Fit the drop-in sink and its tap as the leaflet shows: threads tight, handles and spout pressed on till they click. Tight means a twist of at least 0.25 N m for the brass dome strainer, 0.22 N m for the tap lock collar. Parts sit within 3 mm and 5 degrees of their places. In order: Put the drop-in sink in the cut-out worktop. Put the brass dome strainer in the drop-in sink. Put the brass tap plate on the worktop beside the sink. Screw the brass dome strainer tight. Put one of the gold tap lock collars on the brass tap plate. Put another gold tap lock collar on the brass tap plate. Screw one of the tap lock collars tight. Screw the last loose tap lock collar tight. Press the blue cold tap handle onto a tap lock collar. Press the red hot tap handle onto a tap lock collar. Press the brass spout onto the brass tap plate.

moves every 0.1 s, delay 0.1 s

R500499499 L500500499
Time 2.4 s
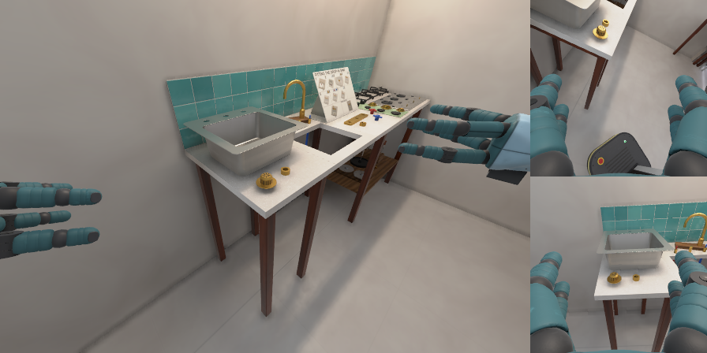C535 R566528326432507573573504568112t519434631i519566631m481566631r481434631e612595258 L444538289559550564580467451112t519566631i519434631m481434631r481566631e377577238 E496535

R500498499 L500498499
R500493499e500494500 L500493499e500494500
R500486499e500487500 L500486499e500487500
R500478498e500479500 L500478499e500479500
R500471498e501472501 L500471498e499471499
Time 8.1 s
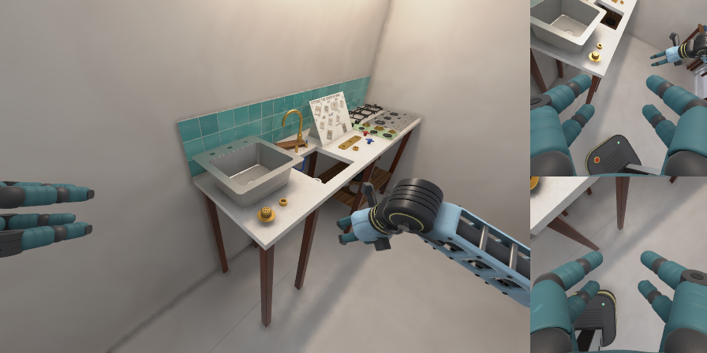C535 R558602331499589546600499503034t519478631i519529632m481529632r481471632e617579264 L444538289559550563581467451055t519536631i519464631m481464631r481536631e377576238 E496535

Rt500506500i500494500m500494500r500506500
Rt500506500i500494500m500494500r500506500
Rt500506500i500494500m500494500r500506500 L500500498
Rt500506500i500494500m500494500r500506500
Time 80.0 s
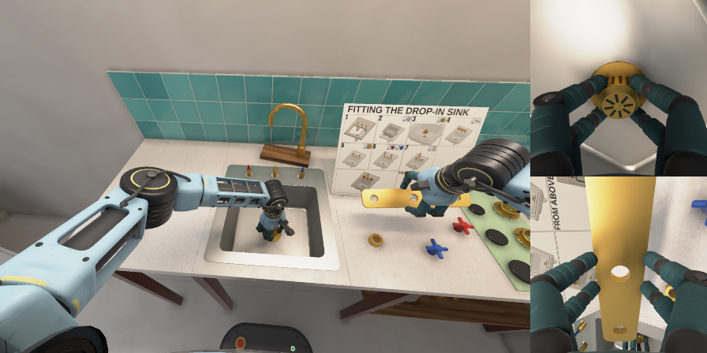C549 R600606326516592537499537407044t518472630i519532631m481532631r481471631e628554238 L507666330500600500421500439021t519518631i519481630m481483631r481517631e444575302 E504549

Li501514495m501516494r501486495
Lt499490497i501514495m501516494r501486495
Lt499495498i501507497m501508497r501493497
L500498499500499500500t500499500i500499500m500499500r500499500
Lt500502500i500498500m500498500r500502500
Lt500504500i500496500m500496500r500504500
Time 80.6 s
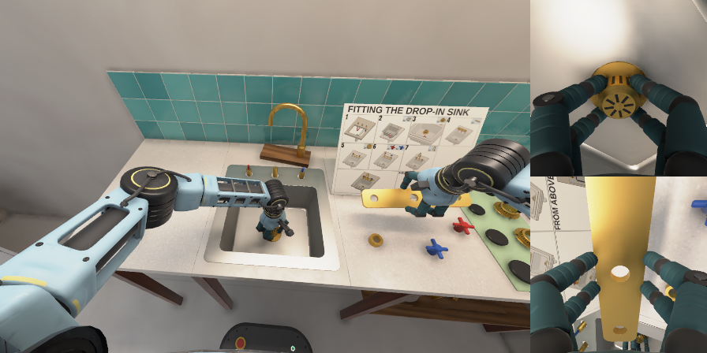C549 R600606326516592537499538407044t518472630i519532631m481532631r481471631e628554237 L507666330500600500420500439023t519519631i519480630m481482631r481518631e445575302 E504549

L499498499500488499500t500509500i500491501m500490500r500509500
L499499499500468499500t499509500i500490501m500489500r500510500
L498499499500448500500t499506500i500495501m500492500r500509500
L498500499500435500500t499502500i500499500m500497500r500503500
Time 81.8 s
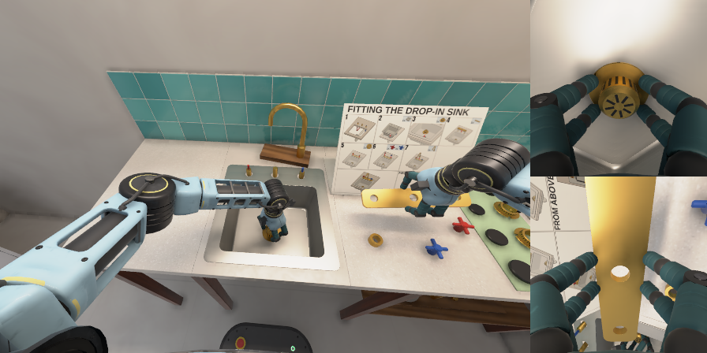C549 R600606326516592537499538407044t518472630i519532631m481532631r481471631e627554238 L507665330500600500566500425040t519528631i519472631m481472631r481529631e443578301 E504549

L499499499500428499500
L499499499500428499500
L498500499500428500500
L499499499500428500500
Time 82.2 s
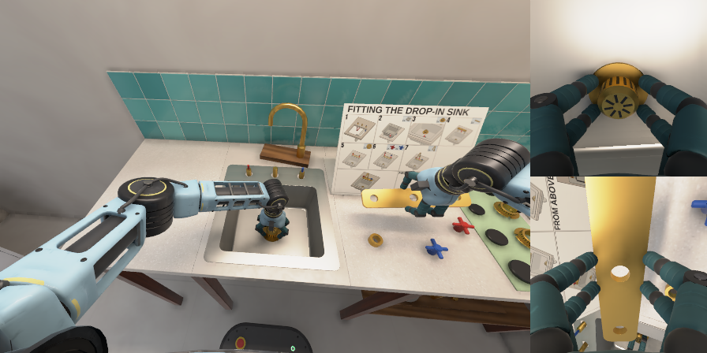C549 R600606326516592537499538407044t518472630i519532631m481532631r481471631e627554238 L507665330500600500600500504040t519528631i519472631m481472631r481529631e442580300 E504549

L499500499500428500500
L499499498500428500500
L499499499501428500500
L499499499500428500500
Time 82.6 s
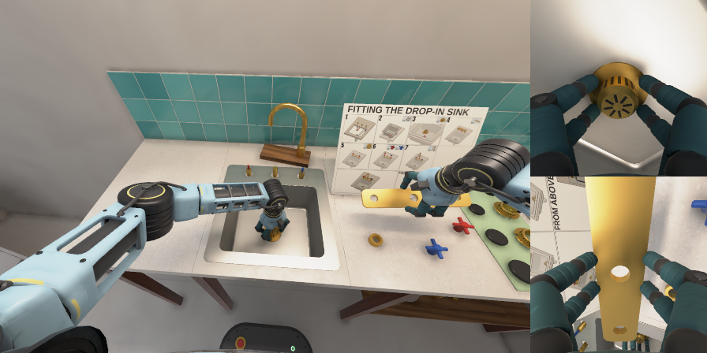C549 R600606326516592537499538407044t518472630i519532631m481532631r481471631e627554238 L507665330500600500574500567040t519528631i519472631m481472631r481529631e442582299 E504549

L499500499500428500500
L499500499500428500500
L499500499500428500500
L499499499500428500500
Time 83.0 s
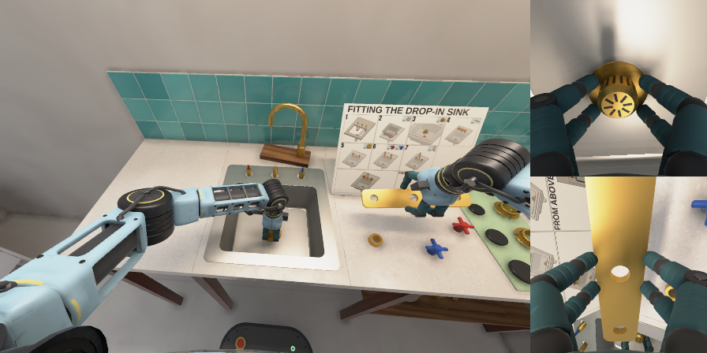C549 R600606326516592537499538407044t518472630i519532631m481532631r481471631e627554238 L507665330500600500505500600040t519528631i519472631m481472631r481529631e441585297 E504549

L499499499500428500500
L499499499500428500500
L499500499500428500500
L499499499500428500500
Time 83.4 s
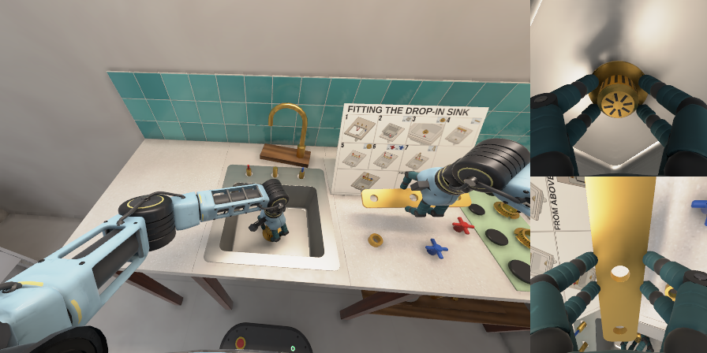C549 R600606326516592537499538407044t518472630i519532631m481532631r481471631e627554238 L507665330500600500425500567040t519528631i519472631m481472631r481529631e441588295 E504549

L499499499500440500500
L499499499501461500500
hold
hold
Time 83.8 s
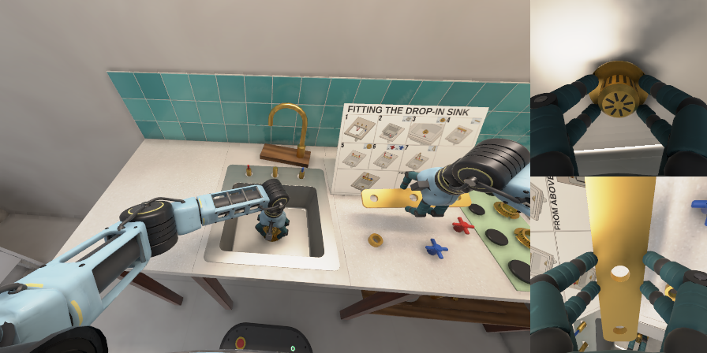C549 R600606326516592537499538407044t518472630i519532631m481532631r481471631e627554238 L507665330500600500401500515040t519528631i519472631m481472631r481529631e442590294 E504549

L499499499500498500500
hold
hold
L499500499t500495500i500505500m500506500r500495500
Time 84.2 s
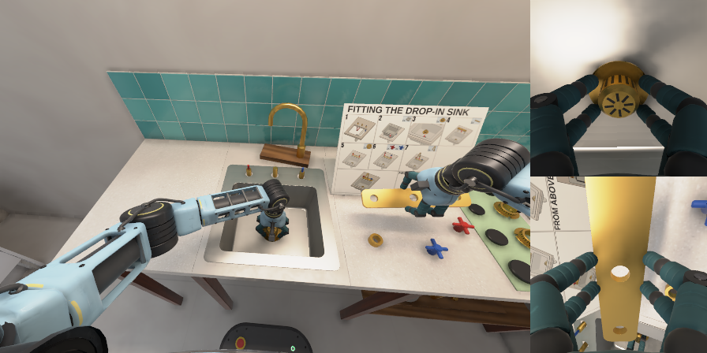C549 R600606326516592537499538407044t518472630i519532631m481532631r481471631e627554238 L507665330500600500400500508040t519528631i519472631m481472631r481529631e442590294 E504549

L499500498500499499500
Lt500495500i500505500r500495500
L498500499500500500500t500494500i500505500m500506500r500495500
Lt500495500i500505500m500506500r500495500
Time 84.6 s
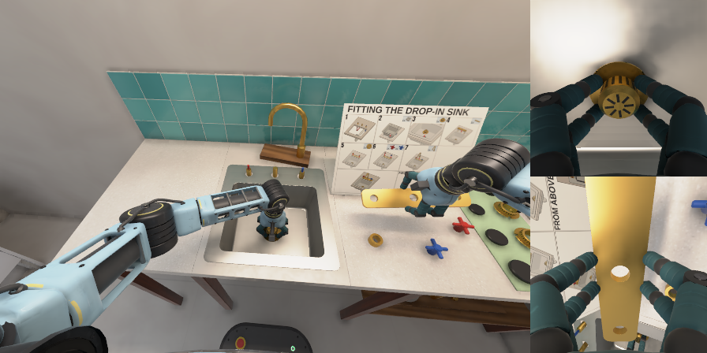C549 R600606326516592537499538407044t518472630i519532631m481532631r481471631e627554238 L507666330500600500400500508029t519522631i519477631m481478631r481523631e441591294 E504549

Lt500494500i500505500m500506500r500495500
L499499499t500499500i500501500m500501500r500495500
L499499499500504500500r500495500
L499500499500522499500t500495498i500507498m500508497r500495498
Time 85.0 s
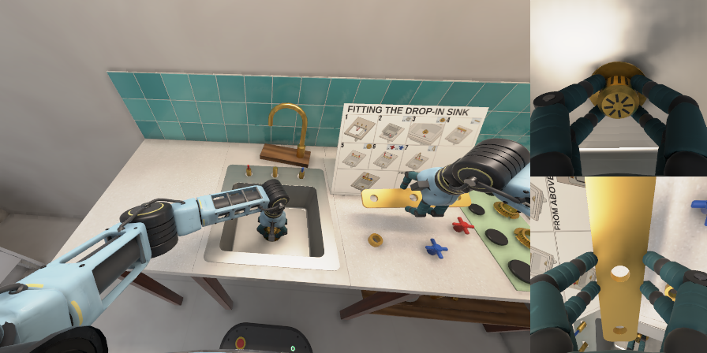C549 R600606326516592537499538407044t518472630i519532631m481532631r481471631e627554238 L506666330500600500400500508025t519520632i519479631m481480632r481520631e442591294 E504549

L499500499500544499500t500491497i500513496m500514495r500490496
L499499499500560500500t500491497i500514496m500514495r500489496
L499499499500568500500i500512496
L499499499500571500500t500491497i500513495m500514495r500488496
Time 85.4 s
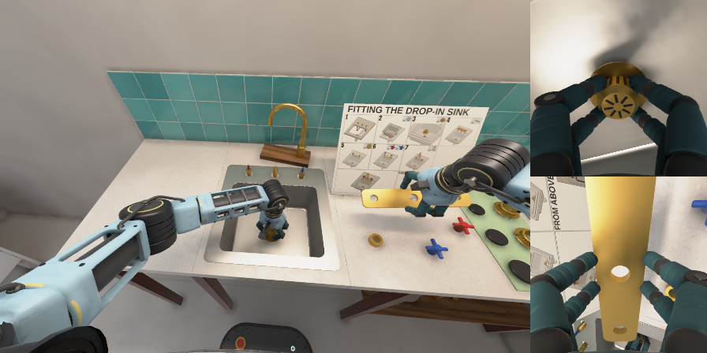C549 R600606326516592537499537407044t518472630i519532631m481532631r481471631e627554238 L506666330500600500419500559021t519518631i519481631m481482631r481518631e441588295 E504549

L499499499500572500500t499490497i500515495m500516495r500487495
L499499499500572500500t499489496i500516494m500517494r500485494
L499499499500572500500
L499499499500572500500
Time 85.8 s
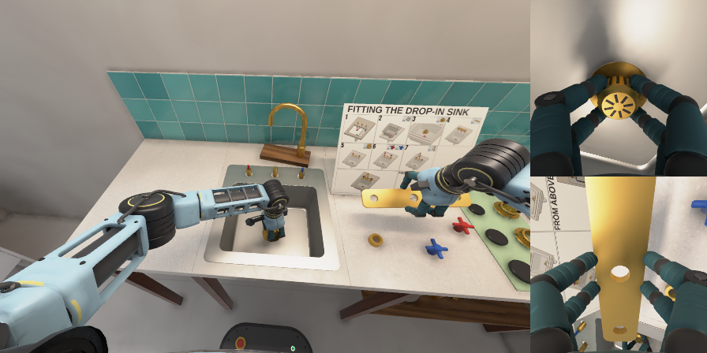C549 R600606326516592537499538407044t518472630i519532631m481532631r481471631e627554238 L507666330500600500476500597021t519518631i519481631m481482631r481518631e442586296 E504549

L499499499500573500500
L499499499500573500500
L498499499500573500500
L498499499500572500500
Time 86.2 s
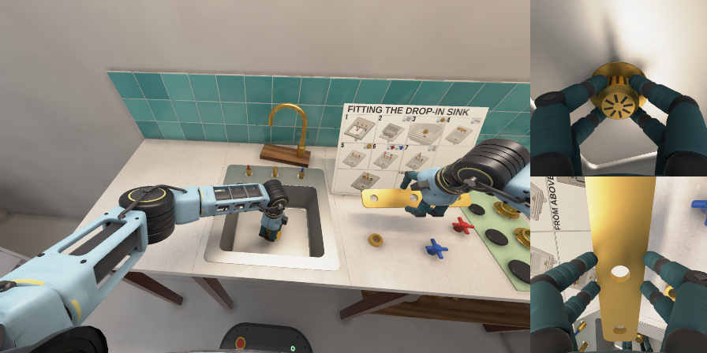C549 R600606326516592537499538407044t518472630i519532631m481532631r481471631e627554238 L507666330500600500561500580020t519518631i519481631m481482631r481518630e442583298 E504549

L498499499500572500500
L499499499500572500500
L499499499500572500500
L499499499500572499500
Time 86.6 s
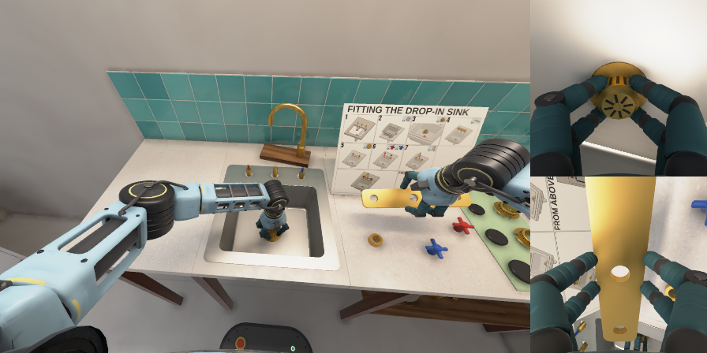C549 R600606326516592537499538407044t518472630i519532631m481532631r481471631e627554238 L507666330499600500597501523020t519518631i519481631m481482631r481518630e442581299 E504549

L499499499500572499500
L499499500500572500500
L499499500500573500500
L499499500500573500500
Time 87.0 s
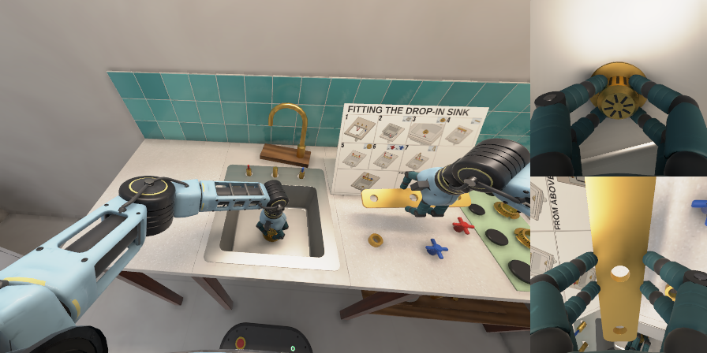C549 R600606326516592537499538407044t518472630i519532631m481532631r481471631e627554238 L507666330500600500585500447020t519518631i519481631m481482631r481518630e443579300 E504549

L499499500500573500500
L499499500500572500500
L499499499500572500500
L499498499500572500500
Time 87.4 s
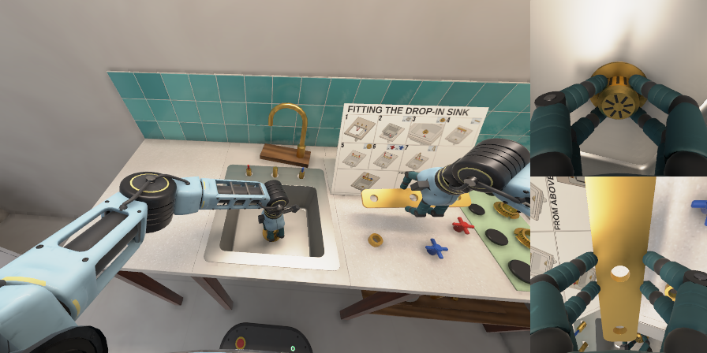C549 R600606326516592537499538407044t518472630i519532631m481532631r481471631e627554238 L507666330500600500511500401020t519518631i519481631m481482631r481518630e444577301 E504549

L499498499500572500500
L499499499500572500500
L499499499500569500500
L499498499500550500500
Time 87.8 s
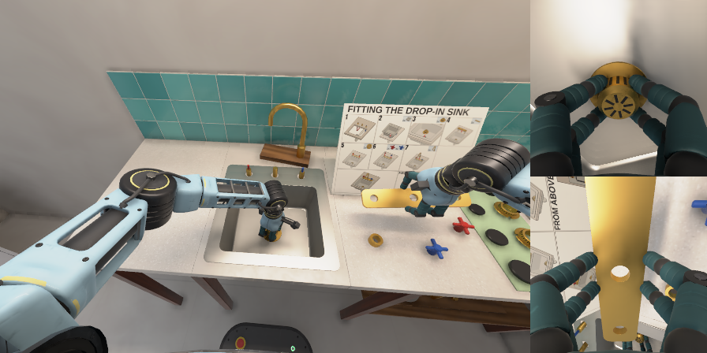C549 R600606326516592537499538407044t518472630i519532631m481532631r481471631e627554238 L506666330500600500438500422020t519518631i519481631m481482631r481518630e444575302 E504549

L499498499500529500500
hold
Lt499493498i501511496m501512496r501491497
Li501511496m501512496r501491497
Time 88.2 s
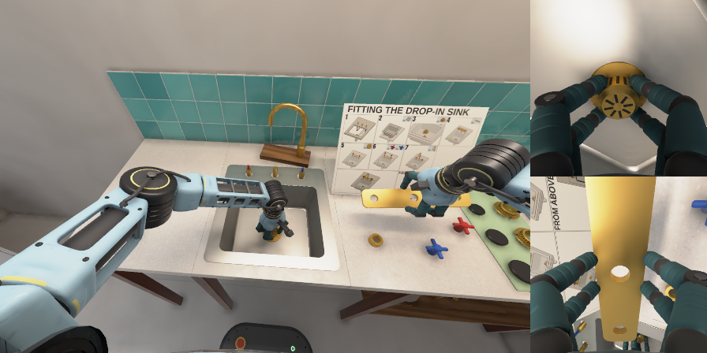C549 R600606325516592537499537407044t518472630i519532631m481532631r481471631e627554237 L506666330500600500420500440020t519518631i519481631m481482631r481518630e444575302 E504549

Li501511496m501512496r501490497
Lt500496499i500506498m500506498r500495498
Lt500499500i500501500m500501500r500499500
Lt500502500i500498500m500498500r500502500
Lt500504500i500496500m500496500r500504500
L499499499500488500500t500509500i500491500m500490500r500509500
L499499499500467500500t499510500i500491500m500490500r500510500
L499500499500447500500t499506500i500495500m500493500r500506500
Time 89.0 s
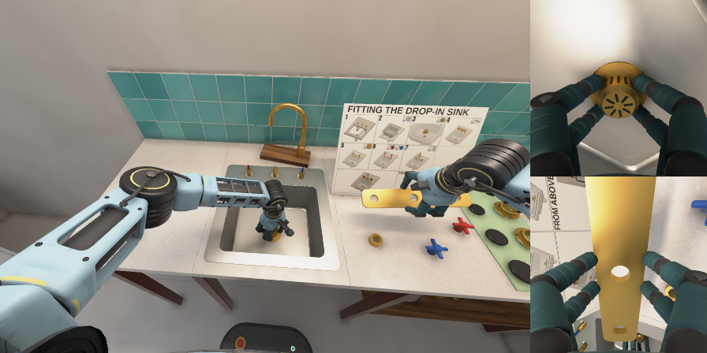C549 R600606326516592537499538407044t518472630i519532631m481532631r481471631e627554238 L506666330500600500424500435033t519524631i519475631m481476632r481524631e444575302 E504549

L499500499500435500500m500498500
L499500499500430500500
L499499499500428500500
L499499499500428500500
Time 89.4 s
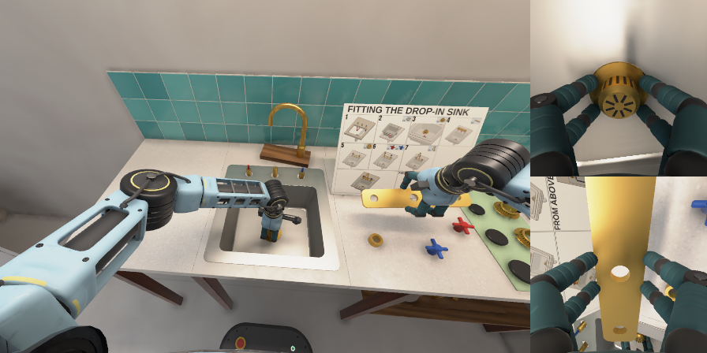C549 R600606326516592537499538407044t518472630i519532631m481532631r481471631e627554238 L507666330500600500492500400041t518529631i519471631m481472632r481528631e444576301 E504549

L499499499501428500500
L499499499501428500500
L499500498501427500500
L499500498500427499500
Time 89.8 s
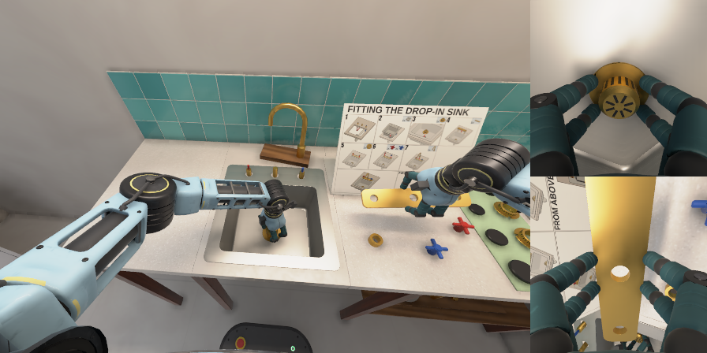C549 R600606326516592537499538407044t518472630i519532631m481532631r481471631e627554238 L507666330500600500566500425041t518529631i519471631m481472632r481528631e443578301 E504549

L499499499501427499500
L498499499500428500500
L499499499500428500500
L499500499500428500500
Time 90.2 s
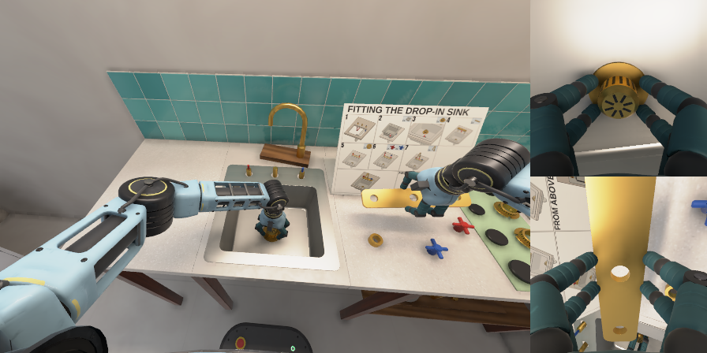C549 R600606326516592537499538407044t518472630i519532631m481532631r481471631e627554238 L507666330500600500600500494041t518529631i519471631m481472632r481528631e443580300 E504549

L499499499501427500500
L499500499501427500500
L499499499500427500500
L499499499500428500500
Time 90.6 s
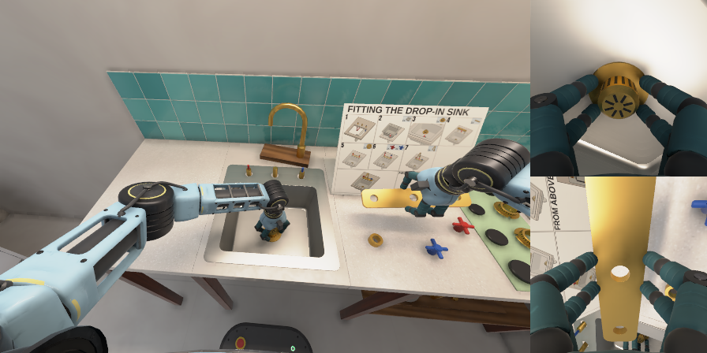C549 R600606326516592537499538407044t518472630i519532631m481532631r481471631e627554238 L507666330500600500580500560041t518529631i519471631m481472632r481528631e442582299 E504549

L499499499500428500500
L499500499501428500500
L499499499501427500500
L499500499500427500500
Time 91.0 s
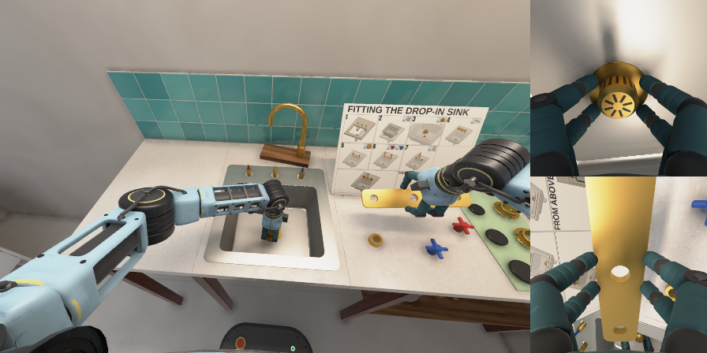C549 R600606326516592537499538407044t518472630i519532631m481532631r481471631e627554238 L507666330500600500503500600041t518529631i519471631m481472632r481528631e442585297 E504549

L499499499500427499500
L499500499500427499500
L499499499500428500500
L499500499500428500500
